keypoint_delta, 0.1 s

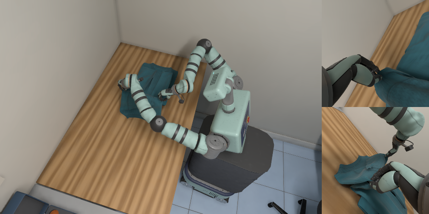R 71 1131 807, -13 99 3, -97 -14 21, 0, tips 13 37 102, 16 49 105, 3 49 104. L -180 1131 880, 1 100 0, 75 0 -66, 1, tips 15 -34 103, 19 -46 105, 4 -48 104. Base. Camera 2061, 4 83 55, 100 -5 0

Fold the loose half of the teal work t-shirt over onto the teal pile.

R500500500500500499500500499t501512495i500489496m500496498 L500500500496500502503500496t500486493i498512495m500504498 B500500500
